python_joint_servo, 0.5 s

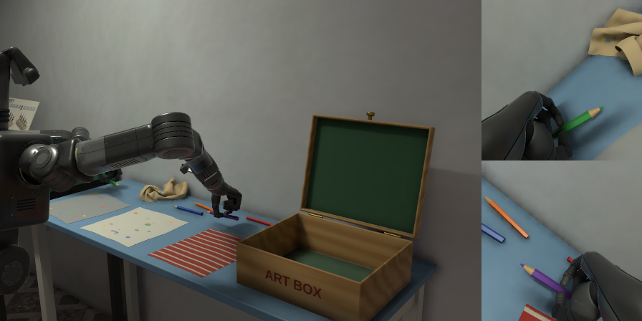R joints -31 114 17 105 65 -34 60, 524 -432 36, 1 0 -100, 99 -16 1, 2, tips 18 34 106, 18 57 107, 6 44 64, -10 42 57, -22 41 53. L joints 90 42 -84 89 -119 57 -142, 635 181 35, 0 0 -100, -97 26 -1, 2, tips 18 -34 107, 19 -56 108, 6 -44 64, -10 -42 57, -22 -41 52. Torso joints 174. Base. Camera -765 -1268 615, 83 50 -25, 51 -86 -1
right.servo_j([-0.533, 1.994, 0.289, 1.839, 1.137, -0.585, 1.050])
right.gripper.move(0.002)
right.move_thumb(0.018, 0.034, 0.106)
right.move_index(0.018, 0.057, 0.107)
right.move_middle(0.006, 0.044, 0.064)
right.move_ring(-0.010, 0.042, 0.057)
right.move_little(-0.022, 0.041, 0.053)
left.servo_j([1.570, 0.739, -1.473, 1.553, -2.085, 1.001, -2.475])
left.gripper.move(0.002)
left.move_thumb(0.018, -0.034, 0.107)
left.move_index(0.019, -0.056, 0.108)
left.move_middle(0.006, -0.044, 0.064)
left.move_ring(-0.010, -0.042, 0.057)
left.move_little(-0.022, -0.041, 0.052)
torso.move(0.174)
base.move(0.000, 0.000, 0.000)

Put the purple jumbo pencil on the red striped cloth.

right.servo_j([-0.358, 1.896, 0.201, 1.908, 1.157, -0.664, 0.959])
right.gripper.move(0.000)
right.move_thumb(0.018, 0.037, 0.104)
right.move_index(0.019, 0.054, 0.106)
right.move_middle(0.006, 0.045, 0.065)
right.move_ring(-0.010, 0.042, 0.058)
right.move_little(-0.021, 0.040, 0.053)
left.servo_j([1.570, 0.740, -1.473, 1.555, -2.086, 1.002, -2.474])
left.gripper.move(0.000)
left.move_thumb(0.018, -0.036, 0.105)
left.move_index(0.020, -0.053, 0.106)
left.move_ring(-0.011, -0.042, 0.058)
left.move_little(-0.021, -0.040, 0.053)
